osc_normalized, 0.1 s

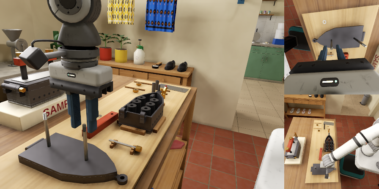R 475 327 944, 0 0 -100, 96 27 0, 29. Camera 175 529 1139, 57 -75 -34, -78 -62 5

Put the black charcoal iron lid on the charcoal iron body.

[0.002, 0.002, -0.064, 0.000, 0.000, 0.000, 0.47]
